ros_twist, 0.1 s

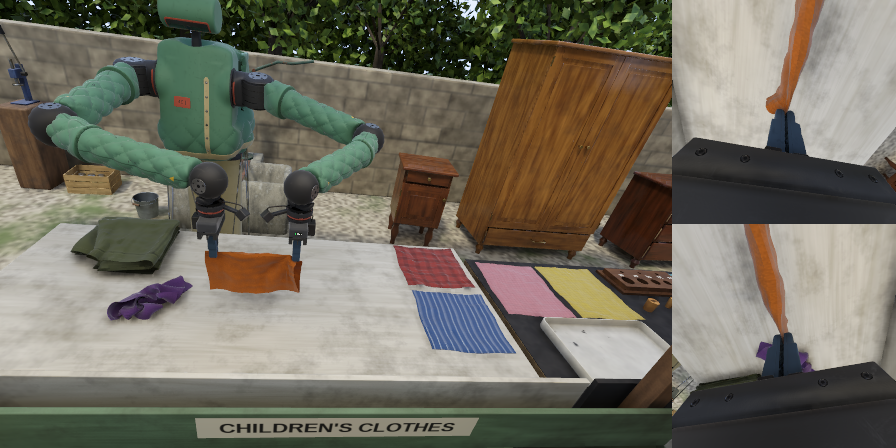R 841 215 1011, 0 0 -100, 100 0 0, 2. L 840 437 1011, 0 0 -100, -100 0 0, 2. Base. Camera 1631 411 1565, -86 14 -48, 9 99 12

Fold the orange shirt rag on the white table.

right_twist: {linear: {x: -0.005, y: 0.006, z: 0.002}, angular: {x: 0.00, y: 0.00, z: 0.00}}
right_gripper: {position: 0.000}
left_twist: {linear: {x: -0.005, y: 0.006, z: 0.001}, angular: {x: 0.00, y: 0.00, z: 0.00}}
left_gripper: {position: 0.000}
cmd_vel: {linear: {x: -0.009, y: 0.203}, angular: {z: 0.00}}
